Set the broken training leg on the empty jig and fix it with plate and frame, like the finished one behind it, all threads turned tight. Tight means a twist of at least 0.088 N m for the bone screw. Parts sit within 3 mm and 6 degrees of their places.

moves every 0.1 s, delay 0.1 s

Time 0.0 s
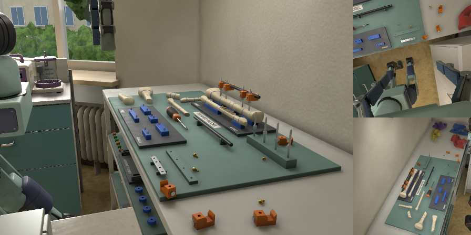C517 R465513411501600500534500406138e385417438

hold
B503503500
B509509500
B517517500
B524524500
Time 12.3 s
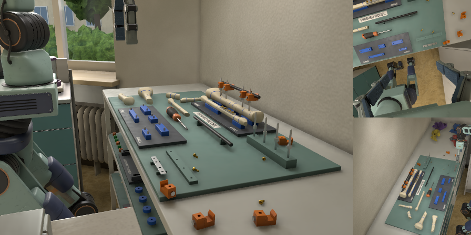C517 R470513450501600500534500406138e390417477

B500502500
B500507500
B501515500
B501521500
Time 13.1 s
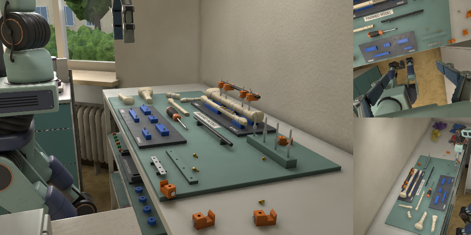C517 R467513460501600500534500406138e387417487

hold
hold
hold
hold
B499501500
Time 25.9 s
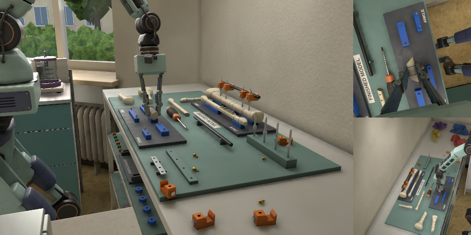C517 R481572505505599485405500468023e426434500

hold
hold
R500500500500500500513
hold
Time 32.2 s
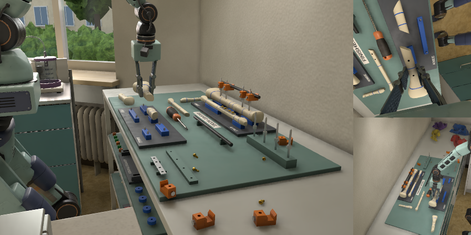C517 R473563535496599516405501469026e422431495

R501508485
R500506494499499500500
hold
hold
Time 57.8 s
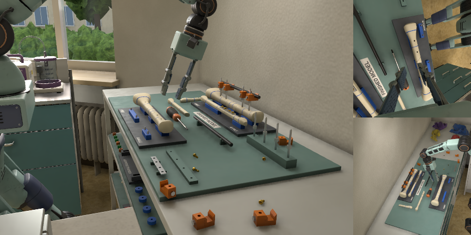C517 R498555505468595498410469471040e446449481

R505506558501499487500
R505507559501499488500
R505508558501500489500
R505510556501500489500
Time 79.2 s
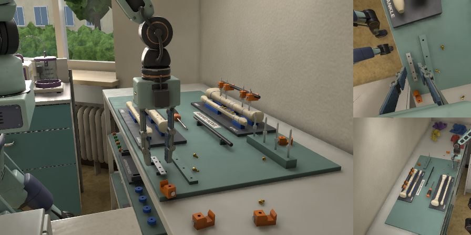C517 R491577420500600500595500531037e435439412

hold
hold
R500500500500500500472
hold
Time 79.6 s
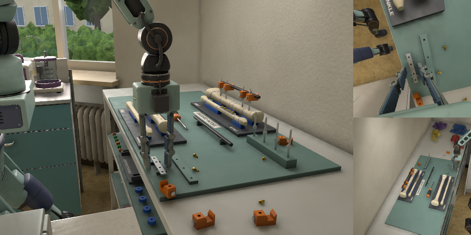C517 R491579420501600500595499531037e436440412

hold
hold
hold
hold
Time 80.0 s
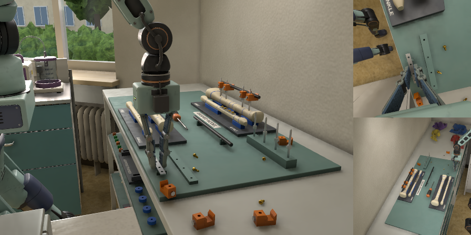C517 R491579420501600500595499531012e436440412

hold
R500500500500500500497
R500500500500500500497
R500500500500500500497
R500499500500500500497
R500499500500500500497
R500500500500500500497
R500500500500500500497
R500500500500500500497
R500500500500500500497
R500499500500500500497
R500492500500500500505
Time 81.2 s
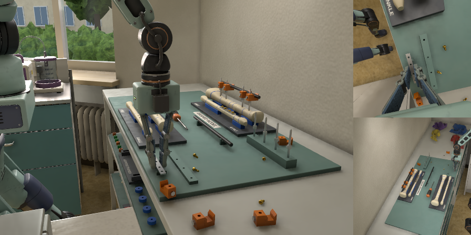C517 R491579420501600500595499531012e436440412

R500483502
R497474511
R494471524
R490475539
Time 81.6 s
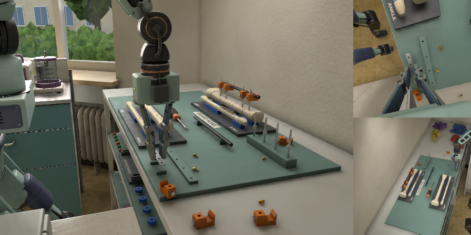C517 R491572422501600500595499531012e432436414

R487482551
R486490555
R485495557
R485497557
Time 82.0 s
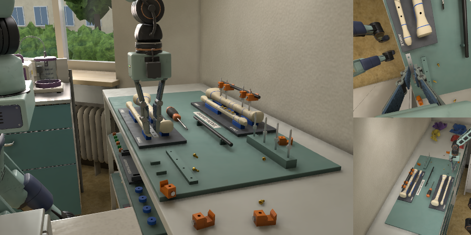C517 R485563442501600500595499531012e427429425

R485497557
R486498556e504499519
R486500556
R487504550
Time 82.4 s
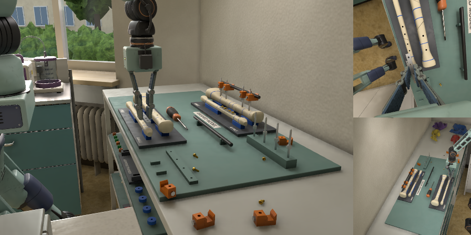C517 R478562468501600500595499531012e427428436

R490507541
R494509527
R496510514
R498507505
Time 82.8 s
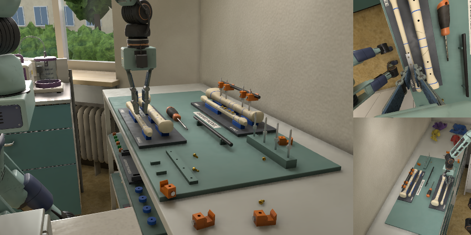C517 R473565486500600500595500531012e432429444

hold
hold
hold
hold
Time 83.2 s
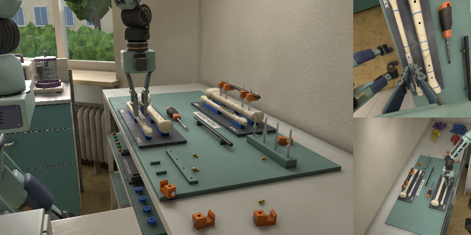C517 R473567487500600500595500531012e433430445

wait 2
R500501500
R500503500
R500505500
R500506500499499499500
R500505501
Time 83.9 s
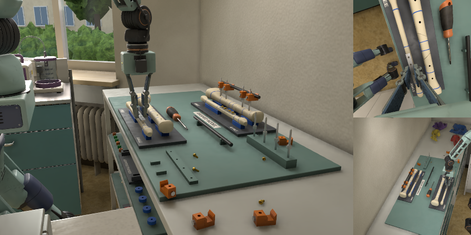C517 R473568487500600500595500531012e434431445

R500503501
hold
R500501500
R500502500
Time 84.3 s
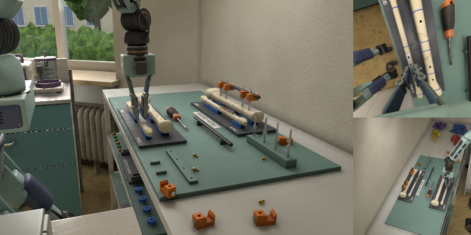C517 R473569487501600500595499532012e435431446

R500502500
hold
hold
R500501500500501500510
R500501500500501500507
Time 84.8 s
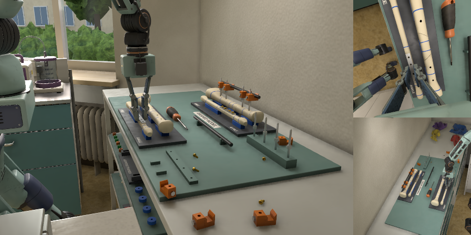C517 R473570487501600500595499532012e435432446

R500500500500500500500
hold
hold
hold
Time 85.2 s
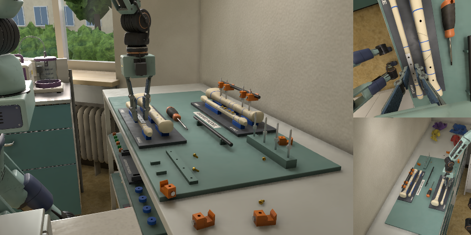C517 R473570487501600500595499531019e435432446

R500491499
R503481496500504500515
R512476486500517500500
R521477475500532500500
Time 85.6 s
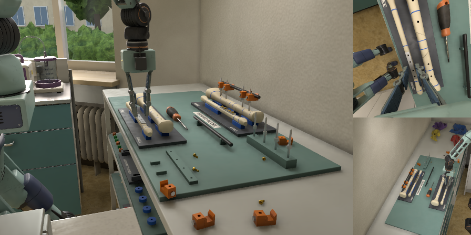C517 R474565486501600500597499525027e432430445

R524484471501542500500
R523492471501547500500
R523497472500550500500
R521500475500550500500
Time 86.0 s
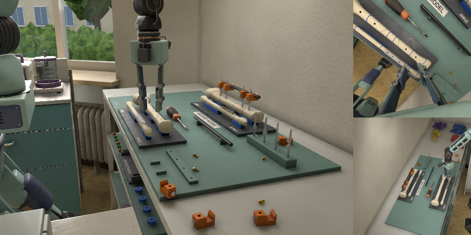C517 R484559473501600500592499462034e428427443

R520501476500549500500
R519501477500548500500
R519501477500549500500
R519501477499550500500e509505500
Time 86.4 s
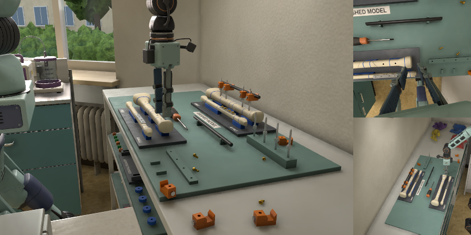C517 R493559463500600501541501409034e431429443

R520502475499550500500
R521504475500550499500
R522507474500549499500
R523510472500548500500
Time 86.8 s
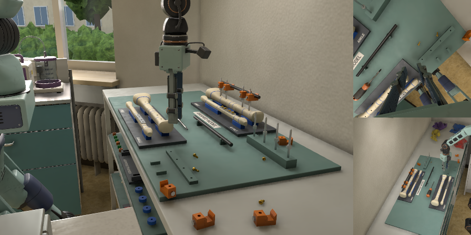C517 R502560452500600501467501406034e436432444

R523519472500541500500
R520526475499532499500
R512524485499518499500
R505518495500507499500
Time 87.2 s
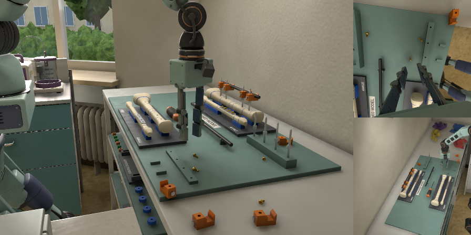C517 R511569441500600500422500438034e445439444

R502510498
hold
hold
hold
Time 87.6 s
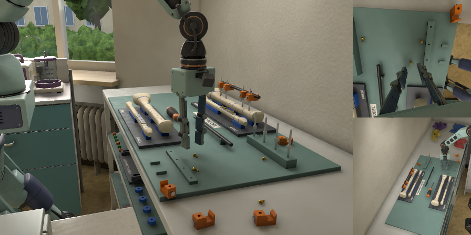C517 R512573440501600501420501440034e449442443

hold
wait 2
R500501501500500500483
R500503501
R500504500500501501500
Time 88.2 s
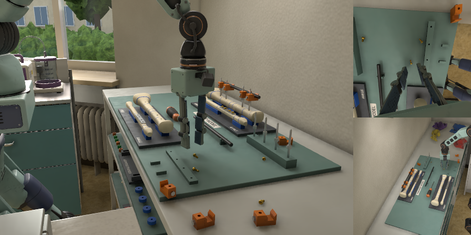C517 R512573440501600501420501440029e449442443

R500504500
R500504500500501500500
R500505501
R500505501500501500500
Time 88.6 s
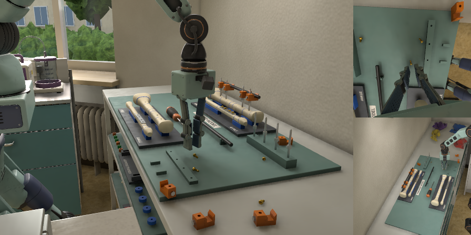C517 R512575440500600500419500441017e450443443

R500504500
R500504500500501500500
R500504500
R500504500
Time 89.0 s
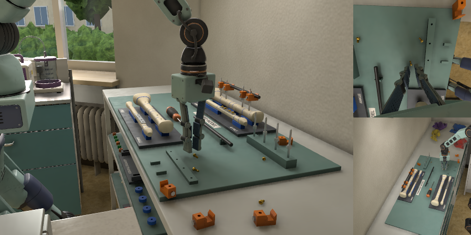C517 R512577440500600501418500442017e451444444

R500504500
R500504500
R500504500
R500504500
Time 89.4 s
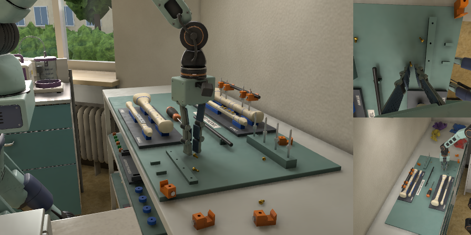C517 R512579440500600500418500442017e452445444

R500503500
hold
R500501500
hold
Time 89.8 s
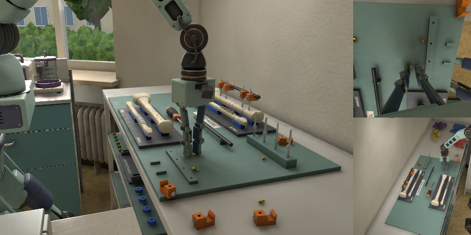C517 R512580440500600500418500442017e452446444

R500502500
hold
R500502500
R500500500
hold
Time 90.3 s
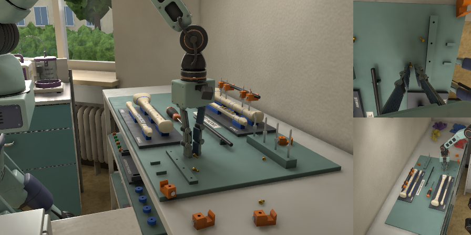C517 R512580440500600500418500442017e453446444

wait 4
R500500500500500500491
hold
hold
hold
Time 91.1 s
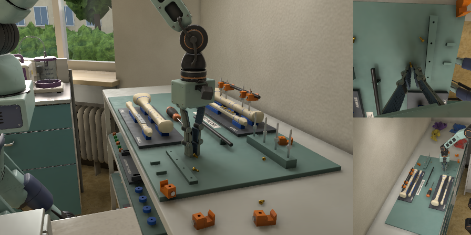C517 R512580440500600500418500442008e453446444

hold
hold
R500490500
R499478501500498499500
R494465507498492498500
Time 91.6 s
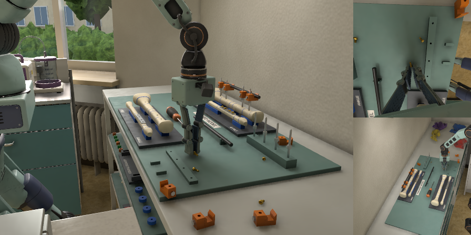C517 R512577440500600500418501442008e452445444

R489458515496485496500
R483464523491473493500
R479476527487462491500
R478485528484457492500
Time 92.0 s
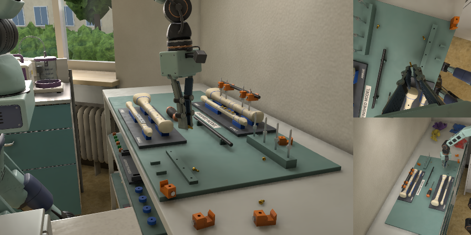C517 R506562448511599492441500419008e438433448

R480492525482458493500
R483496524480458495500
R483498524477458496500
R483498523474459497500
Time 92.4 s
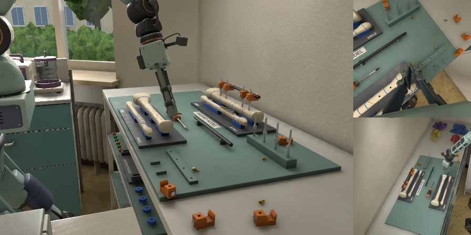C517 R498558459531593478501477403008e423426459

R484498521473461499500e486501526
R485499521470462501500e492504525
R486499521468464502500
R486498522467466503500
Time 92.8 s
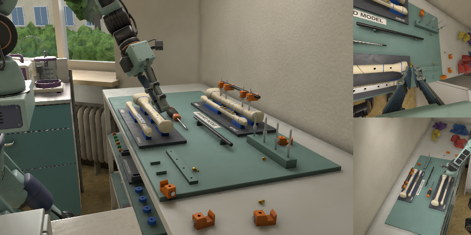C517 R490558468549579464550441437008e416426471

R484499521465468504500
R484499521463470506500
R484499522462473507500
R483499523460475508500
